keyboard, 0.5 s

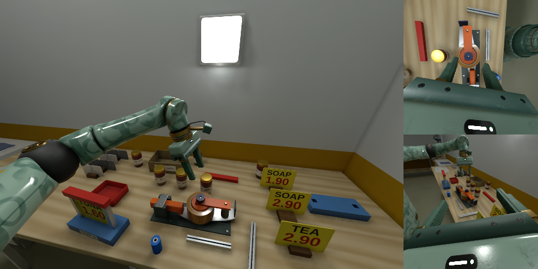R 341 205 123, -76 14 64, 59 -28 76, 110. L -19 307 379, 32 94 -11, -42 4 -91, 55. Base. Camera 1357, 0 42 91, 100 0 0

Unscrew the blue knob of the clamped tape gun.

L> a1 f56 w4 i5 e1 j16
